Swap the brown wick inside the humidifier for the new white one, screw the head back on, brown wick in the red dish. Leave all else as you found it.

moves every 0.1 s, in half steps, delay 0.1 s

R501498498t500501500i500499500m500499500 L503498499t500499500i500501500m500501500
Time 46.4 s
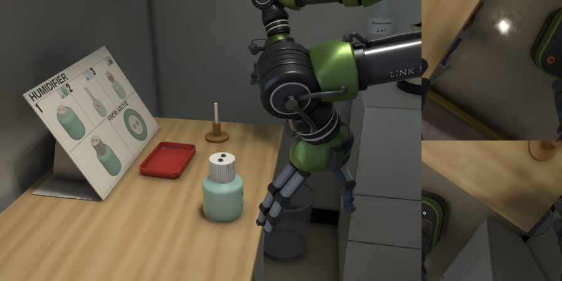C526 R537606530487599504453491588126t500425646i512574647m488574647e608528502 L533606390492600504594506533126t500575645i512426647m488426647e604524375

R500496490t500509500i500491500m500491500 L505502503503500502500t500497501i500502501m500502501
R491494477501498503500t500512500i500488500m500488500 L509510511509500504500t500490504i500508503m500508503
R482488449500496507500t500511500i500489500m500489500 L521522526523498509500t500497501i500502501m500502501
R469480418498494513500t500510499i500490499m500490499 L533532544539496514500t500492503i500507502m500507502
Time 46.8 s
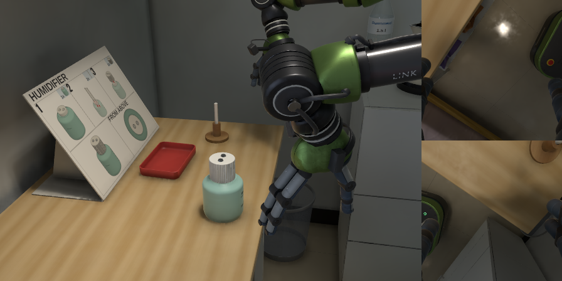C526 R535605527486599504453490588108t500437646i512562647m488562647e609528500 L534607392490599508594506534121t500569648i512431648m488431648e606525375

R460472385496492517500t500511500i500489500m500489500 L544540559553492522500t500486503i500511503m500511503
R455464360496492519500t500511500i500489500m500489500 L551540571563486529500t500483503i500513503m500513503
R459460344494490520500t500512500i500488500m500488500 L555532572567480536500t500507496i500495497m500495497
R468456335491490520500t500511500i500489500m500489500 L556520567569474540500t500508498i500495498m500495498
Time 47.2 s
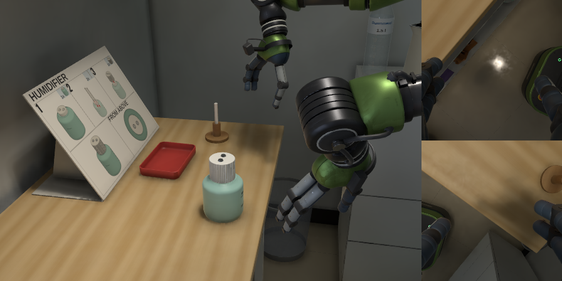C526 R527600506476597501450487585082t500450646i512549647m488549647e613531492 L541614404475589539590506542101t500557650i512440650m488440650e620532372

R480454331488488521500t500504500i500497500m500497500 L553504553567468544500t500513496i500490497m500490497
R493450333485488519500t500512499i500491500m500491500 L549492538562460545500t500507498i500495498m500495498
R505448334483488518500t500503500i500498500m500498500 L548480516556454546500t500505498
R517444337483488515500t500511499i500491499m500491499 L547470496550446544500
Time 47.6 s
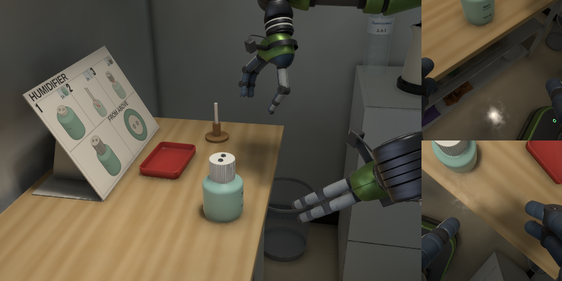C526 R523593481467594494446486583065t500459645i512541647m488541647e617533486 L548614412450565558580508560122t500570646i512431647m488431647e636536371

R529444338481486514500t500497500i500501500m500501500 L549466471544440542500
R542442340480486511500 L554464450536434539500
R553438345479486510500 L560466430528430534500
R561436350477486509500 L568468415522426527500
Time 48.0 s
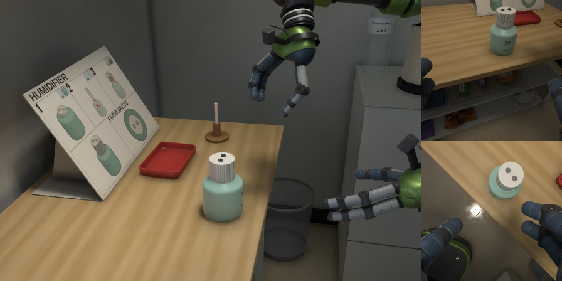C526 R528584453461590482441490580064t500459645i512540647m488540647e624535481 L555607407420536548553505585124t500571646i512430647m488430647e658537372

R567438364478486507500 L570476412517430521500
R568442379479486505500 L569482417510436517500
R557454406483488503500 L557488430505450511500
R544466433486490503500 L542492449503464507500
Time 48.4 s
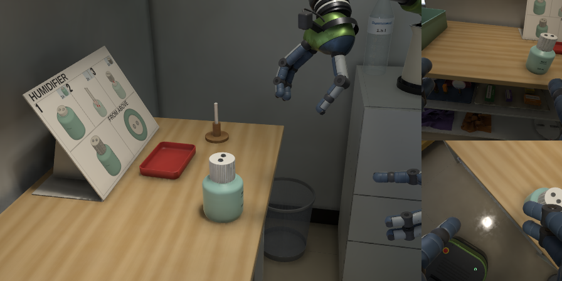C526 R538573429459586469435496576066t500458645i512541647m488541647e632536479 L566603392404522516516501599124t500571646i512430647m488430647e678533375

R526480462 L526496469501478503500
R512490482 L513498485
hold
R503498499498500499500
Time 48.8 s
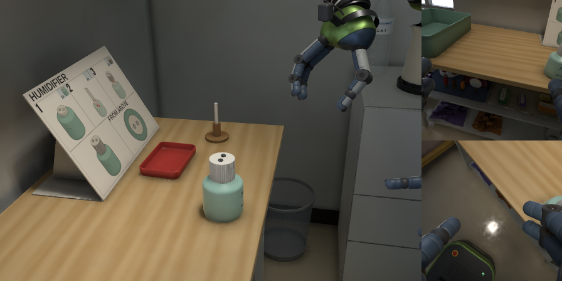C526 R542570422459584464433499574066t500458645i512541647m488541647e635537479 L570602386402521503503500600124t500571646i512430647m488430647e685531376

hold
hold
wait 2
L503498502
hold
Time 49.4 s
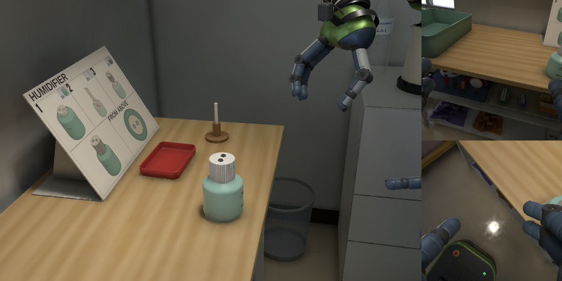C526 R542570422460584464433500574066t500458645i512541647m488541647e635537479 L570602386402521503503500600124t500571646i512430647m488430647e685531376

hold
hold
B501499500
B504494498
R503498502 B511484494
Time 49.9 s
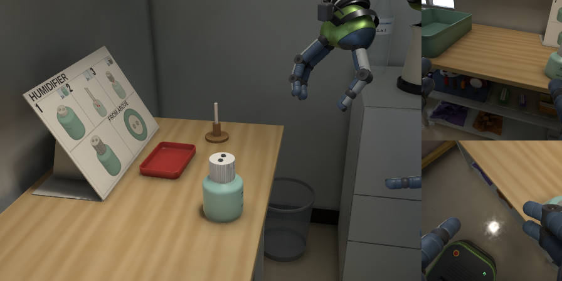C526 R542570422460584464433500574066t500458645i512541647m488541647e635537479 L570602386402521503503500600124t500571646i512430647m488430647e685531376

B519473490
L494500508500500500500 B527463487
B532455484
B536450481
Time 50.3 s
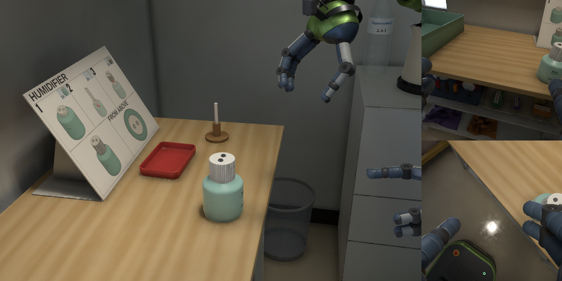C526 R536569434458584465435499576066t500458645i512541647m488541647e629537489 L563602397402520506506500600124t500571646i512430647m488430647e677531385

R496502502 L498500503 B537447480
B538446480
B536448481
B533453483
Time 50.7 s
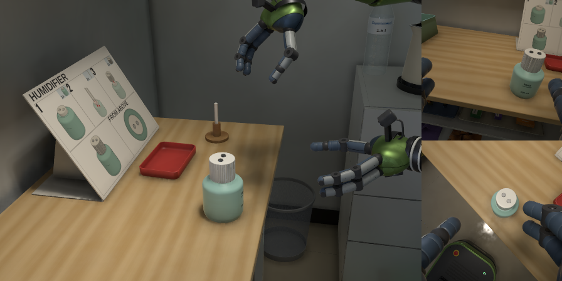C526 R518570463457584467439500579066t500458645i512541647m488541647e616537512 L543602425403521511511500599124t500571646i512430647m488430647e657531405

B529459485
B523467488
B516478492
B508489496
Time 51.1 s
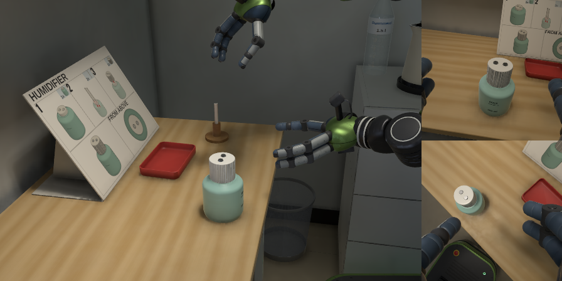C526 R507570487456584469442500582066t500458645i512541647m488541647e606537530 L530602447403521515516500599124t500571646i512430647m488430647e643531423

hold
hold
hold
hold
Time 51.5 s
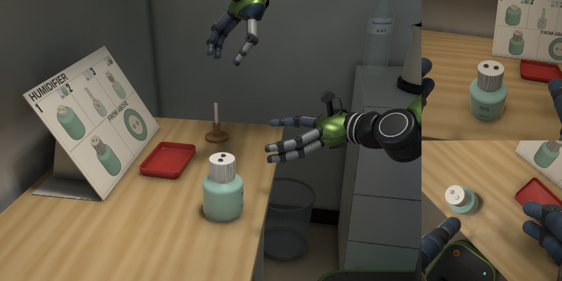C526 R506570489455584469443500582066t500458645i512541647m488541647e605537533 L528602450403520516516500599124t500571646i512430647m488430647e641531425

hold
hold
hold
R503498499
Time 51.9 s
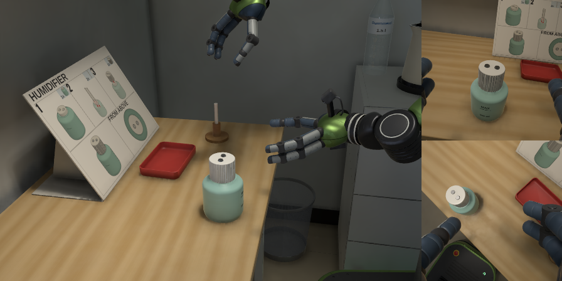C526 R505570490455584469443500582066t500458645i512541647m488541647e605537533 L528602450403520516516500599124t500571646i512430647m488430647e641531425

hold
hold
hold
hold
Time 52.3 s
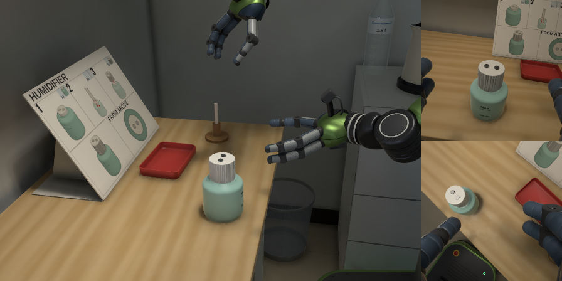C526 R505570490455584469443500582066t500458645i512541647m488541647e605537533 L528602450403520516516500599124t500571646i512430647m488430647e641531425

R502502501 L502502501
R502510501e500512500 L502510501e500512500
R503528499e500528500 L503526499e500528500
R503546499e500544500 L503546499e498544499
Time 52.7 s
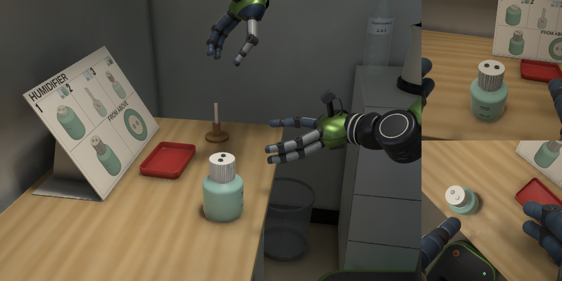C526 R505571490455584469443500582066t500458645i512541647m488541647e605538533 L528603450403520516516500599124t500571646i512430647m488430647e641532425

R503560499e502552501 L503560499e493554500
R502562501e502554501 L502562501e493556500
R502558501e500554500 L500558500e496556499
R502554501e500554500 L500554500e498554499
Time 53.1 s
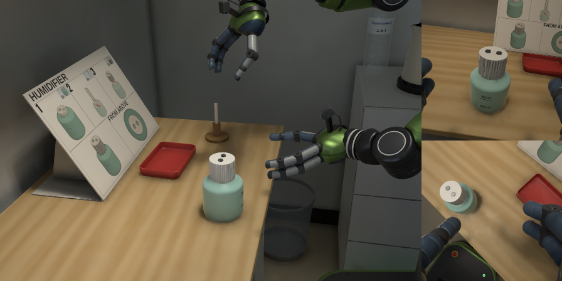C526 R505581490455584469443500582066t500458645i512541647m488541647e605547533 L528613450403520516516500599124t500571646i512430647m488430647e640542425

R503552499e500554500 L502552501e500554500
R503548499e500554500 L502548501e503552499
R503536499e497550501 L502536501e510548500
hold
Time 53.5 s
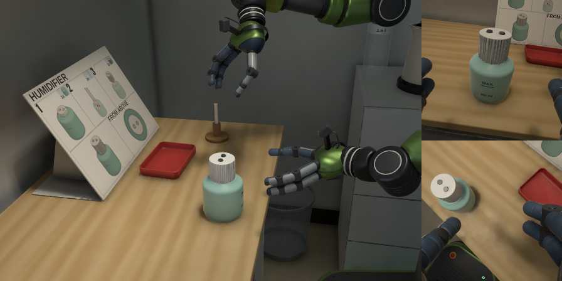C526 R505589490455584469443500582066t500458645i512541647m488541647e605554533 L528621450403520516516500599124t500571646i512430647m488430647e640549425

hold
L503500499
hold
hold
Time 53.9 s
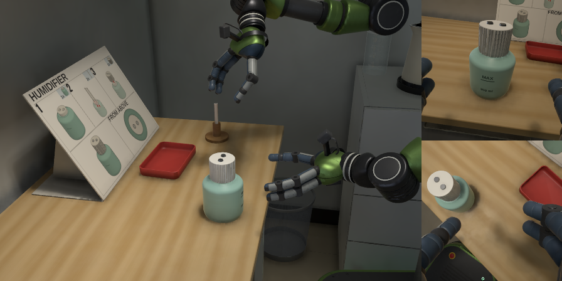C526 R505591490455584469443500582066t500458645i512541647m488541647e605558533 L528624450403520516516500599124t500571646i512430647m488430647e641552425

R501500496501504498500 L494506501t500496500i500504500m500504500
R501502491504508498500 L488514504501498503500t500494501i500504501m500504501
R499504480508514496500 L470526509500496507500t500498500i500502500m500502500
R500508471512522493500 L458538512500494510500t500495501i500504501m500504501
R497512462515530489500 L442546514502492511500t500488503i500510502m500510502
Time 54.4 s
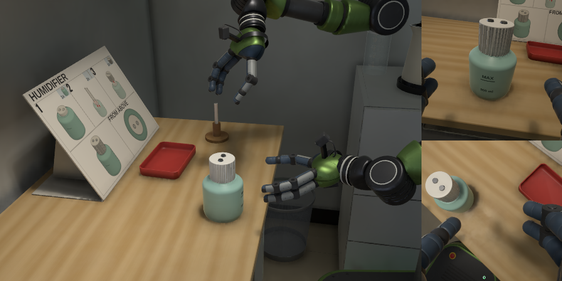C526 R505592488455586474447498585066t500458645i512541647m488541647e604558533 L525626451403518515515500599117t500567646i512434647m488434647e634554423

R496514456516534487500 L435550516502492511500t500499500i500501500m500501500
R496514453517536485500 L434544515500492510500t500493501i500505501m500505501
R497514452517538485500 L438536513500494507500t500505498i500496499m500496499
R497514452517538485500 L443522509t500494500i500505500m500505500
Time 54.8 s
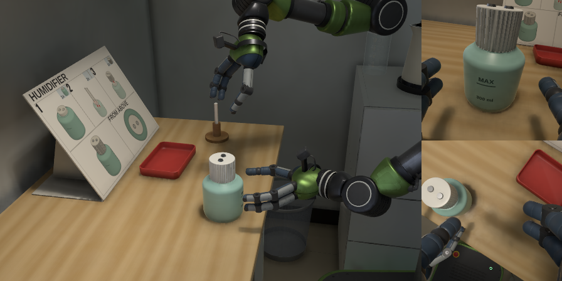C526 R504594482458590489462494592066t500458645i512541647m488541647e602558531 L515633453401512511511500599106t500561648i512438648m488438648e620558423

R497514452516538484500 L449512507t500503498i500498498m500498498
R497514452514538483500 L455506506t500497500i500501500m500501500
R497514452514538480500 L461504505t500488501i500508501m500508501
R497514452514538480500 L469502503t500503499i500499499m500499499
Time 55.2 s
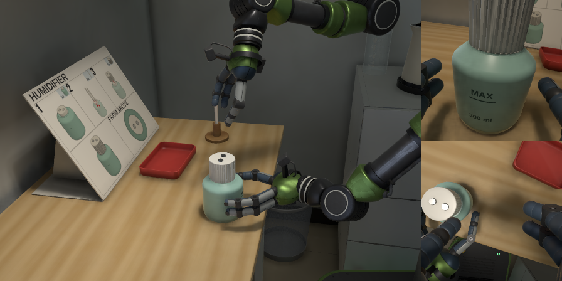C526 R503597474467594507483487598066t500458645i512541647m488541647e595556526 L506637455401510509509500600104t500560646i512439647m488439647e606559424

R494514452512538479500 L479502503t500502499i500500499m500500499
R494514452511538481500 Lt500501498i500500498m500500498
R493514454509538480500 Lt500498499i500503499m500503499
R493514454507538478500 L502498501t500497500i500504500m500504500
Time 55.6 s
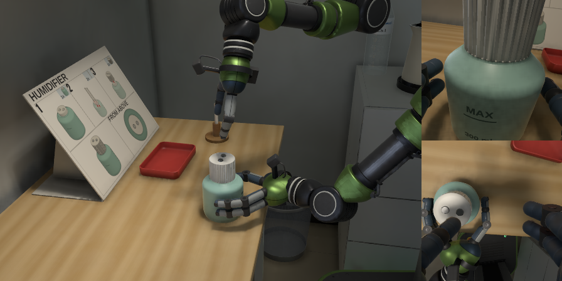C526 R502600466482596520504481598066t500458645i512541647m488541647e586553518 L501637455401510509509500600099t500558646i512442647m488442647e601558425

R494514455507538478500 Lt500496500i500505500m500505500
R495512458506536480500 Lt500496500i500505500m500505500
R496510463504530483500 Lt500496500i500505500m500505500
R496508473502522487500 Lt500501500i500505500m500505500
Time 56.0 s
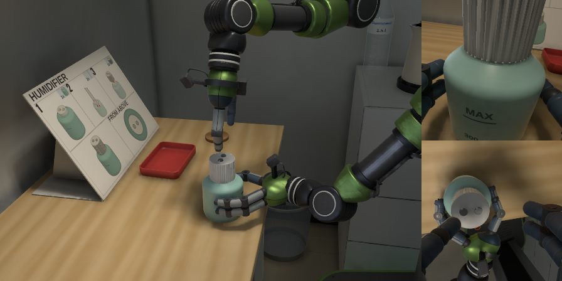C526 R501603458502596527524473593066t500458645i512541647m488541647e575546508 L501637455401511509509500600088t500553646i512448646m488448646e601558425

R497504483501516491500 Li500505500m500505500
R500502493 Lt500500499i500501500m500501500
L502498501t500490500i500507500m500507500
Lt500479499i500514500m500514500
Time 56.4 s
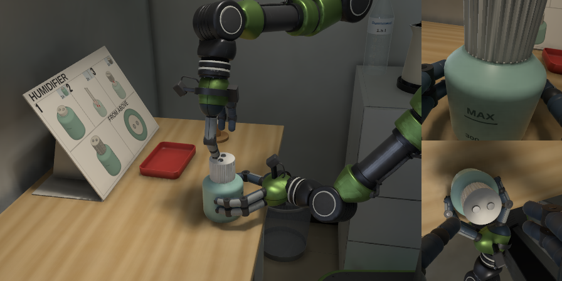C526 R501604455509596527531471591066t500458645i512541647m488541647e572544505 L501637455401511509509500600087t500554646i512451646m488451646e601558425

Lt500473498i500520499m500520499
Li500520499m500520499
Lt500473497i500522498m500523498
R502504501
R503514499
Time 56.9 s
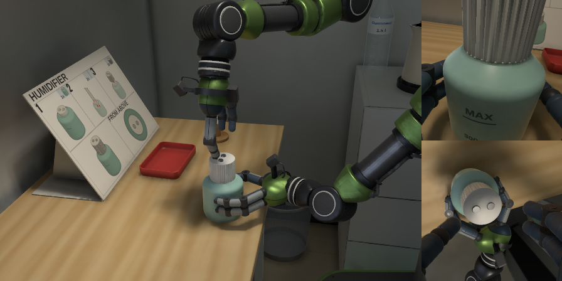C526 R501604455509596527531471591066t500458645i512541647m488541647e572544505 L501637455401511509509500600082t500551645i512452646m488451646e601558425

R504530501498500499500
R504546501
R503556502
R503558502
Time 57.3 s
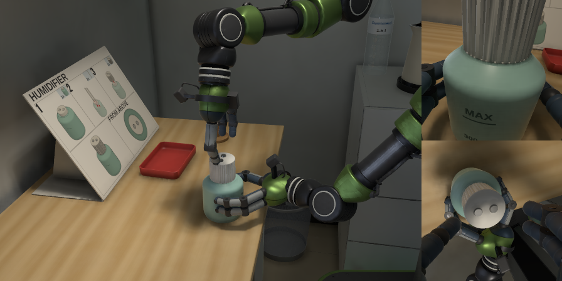C526 R501609454510596527531471591066t500458645i512541647m488541647e571543505 L501637455401511509509500600082t500551645i512452646m488451646e601558425

R502552501
R502544501
R502530501t500505500i500495500m500495500
hold
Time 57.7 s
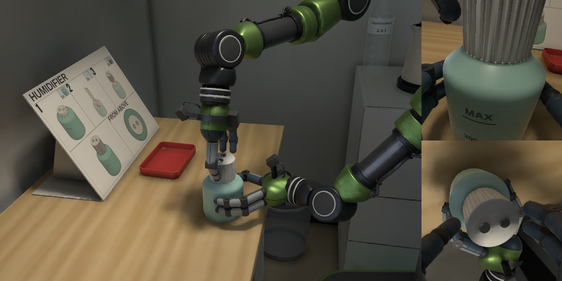C526 R501618454510596527531471591066t500458645i512541647m488541647e571543504 L501637455401511509509500600082t500551645i512452646m488451646e601558425

Rt500505500i500495500m500495500
Rt500505500i500495500m500495500
Rt500505500i500495500m500495500
Rt500501500i500495500m500495500
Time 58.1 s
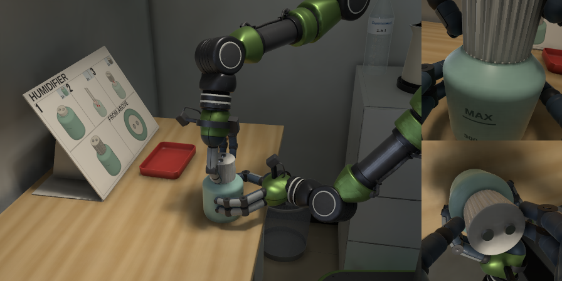C526 R501620454510596527531472591054t500464645i512535647m488535647e570543504 L501637455401511509509500600082t500551645i512452646m488451646e601558425

Rt500499500i500499500m500494500
Rt500506499i500496499m500496499
Rt500513497i500492498m500493498
Rt500518496i500488497m500489497
R503498499500488500500
R503498499500466500500i500488498m500488498
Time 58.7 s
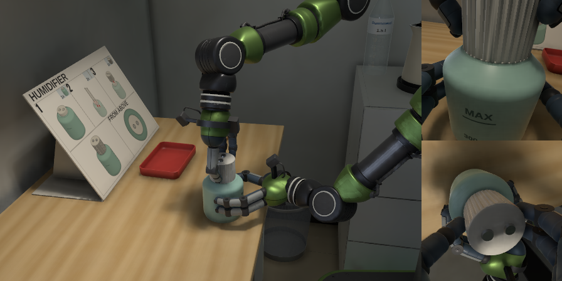C526 R501620454509596527530472591050t500466645i512533646m488532646e570543504 L501637455401511510510500600082t500551645i512452646m488451646e601558425

R504498501500432500500
R506498502500398500500
R508498503500374500500
R508498503500362500500
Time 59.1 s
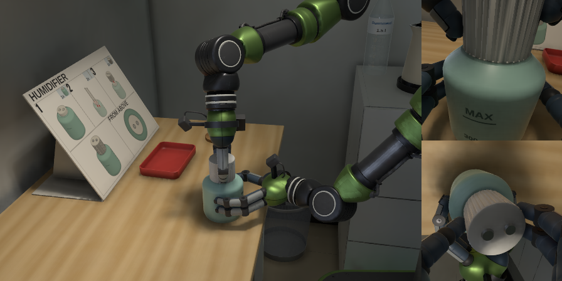C526 R501620454498596528492472596049t500466645i512533647m488532647e570542504 L501637455401511509509500600082t500551645i512452646m488451646e601558425

R508496503500358500500
R507496505500356500500
R505496506500356500500
R505498506500358500500
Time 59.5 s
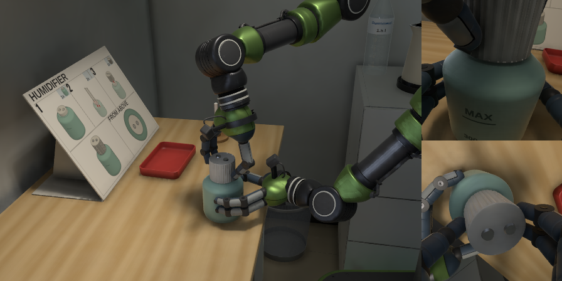C526 R502620455477596517424471558050t500466645i512533647m488532647e570542504 L501637455401511509509500600082t500551645i512451646m488451646e601558425

R503498507500358500500
R503498507501358498500
R500496507503358499500
R500496507502358501500
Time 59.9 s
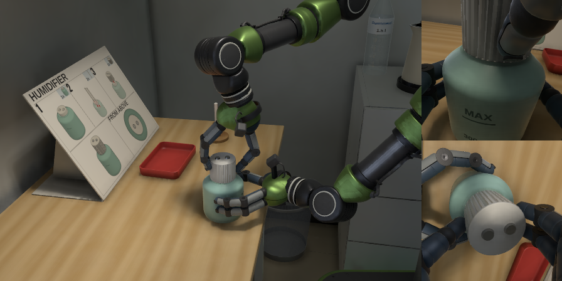C526 R502620455472596494406471483050t500466645i512533647m488532647e570542504 L501637455401511509509500600082t500550645i512451646m488451646e601558425

R498498506502358501500
R498498506502358501500
R498498503502356501500
R496498502501356503500
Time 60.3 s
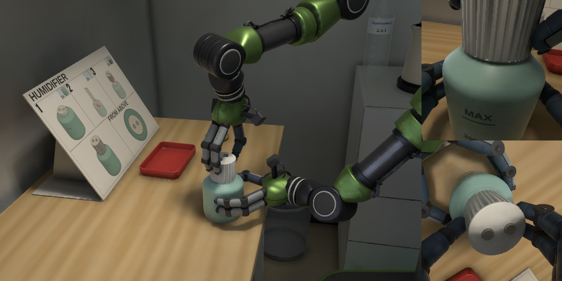C526 R501619456485596475449471419050t500466645i512533647m488532647e570542504 L501637455401510509509500600082t500550645i512451646m488451646e601558425

R496498502501356503500
R496498502501358503500
R497498501501358503500
R497498498501356503500
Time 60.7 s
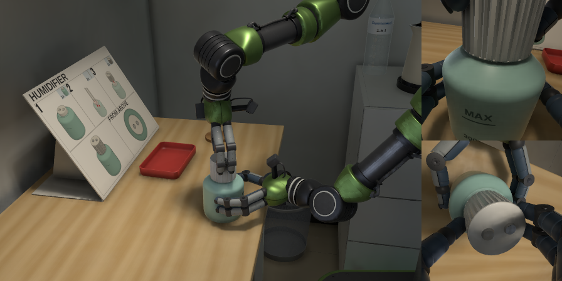C526 R501619456509596472527471408050t500466645i512533647m488532647e570542504 L502637455401510509509500600082t500551645i512451646m488451646e601558425

R498498496499356502500
R498498496499356502500
R499498497499370502500
R499498497498392503500
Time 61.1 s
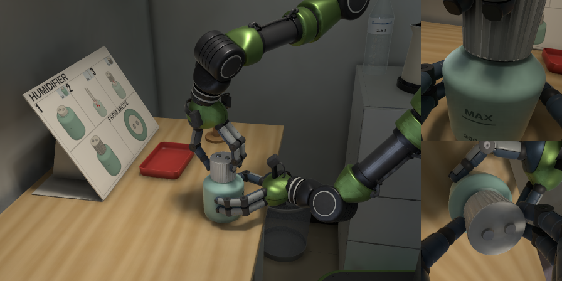C526 R501619455528596491590471467050t500466645i512533647m488532647e570542504 L502637455401510509510500600082t500551645i512452646m488451646e601558425

R500498500498426503500t500508499i500494499m500494499
R500498500497460501500t500499500i500500501m500499500
Rt500498500i500502500m500502500
Rt500498500i500503500m500503500
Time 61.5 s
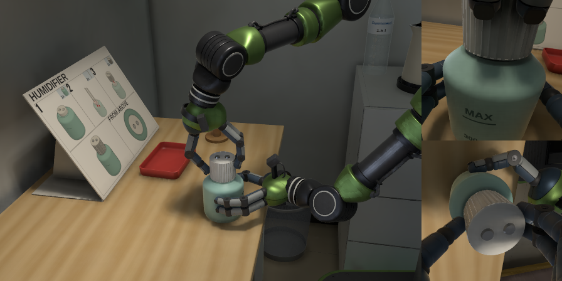C526 R501619455528596499596472497052t500464645i512534647m488533647e571543504 L502637455401511509509500600082t500551645i512452646m488451646e601558425

Rt500497500i500504500m500504500
Rt500495500i500506500m500507500
Rm500505500
hold
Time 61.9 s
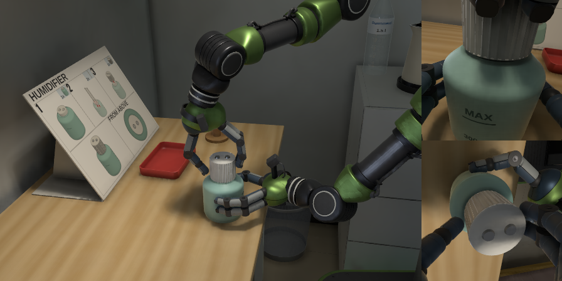C526 R500619455529596499596471498061t500460645i512538647m488538647e570542504 L501637455401511509509500600082t500551645i512452646m488451646e601558425

hold
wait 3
R503498502500522500500
R502496504500550500500
R504496505500588500500
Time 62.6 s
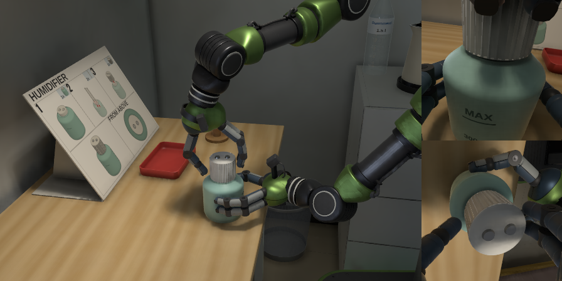C526 R500619455529596498596471496064t500459645i512540647m488540647e570543504 L501637455401511509509500600082t500551645i512452646m488451646e601558425

R505498506500616500500
R505498506502632501500
R505498506502640501500
R504498505502642501500
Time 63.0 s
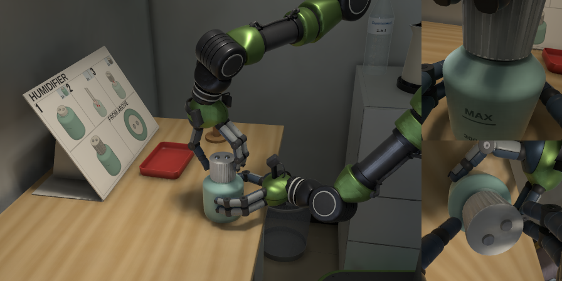C526 R501619455523596482577471443065t500459645i512540647m488540647e571543504 L501637455401511509509500600082t500551645i512452646m488451646e601558425

R507498505501642498500
R508500503501642498500
R508498503501642498500
R506498502500642500500
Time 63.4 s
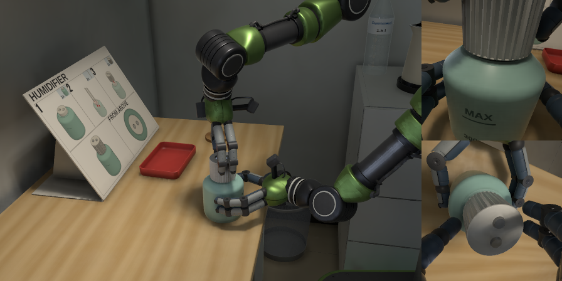C526 R501619455499596471499471404065t500459645i512540647m488540647e570542504 L501637455401511509509500600082t500551645i512452646m488451646e601558425

R506498499500642500500
R506500499500642500500
R506500499499642497500
R504498498499642497500
